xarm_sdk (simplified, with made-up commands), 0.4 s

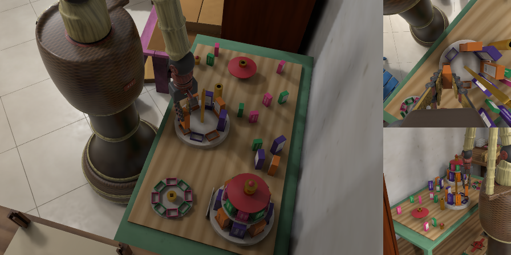R 444 51 918, 0 2 -100, 36 93 2, 23. Base. Camera 956 -513 1986, -35 42 -84, 76 65 0
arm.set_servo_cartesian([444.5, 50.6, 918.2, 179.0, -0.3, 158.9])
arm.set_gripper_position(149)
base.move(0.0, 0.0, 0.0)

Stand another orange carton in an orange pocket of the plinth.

arm.set_servo_cartesian([445.2, 50.5, 900.0, 179.0, -0.4, 158.9])
arm.set_gripper_position(141)
base.move(-0.1, 0.0, 0.0)
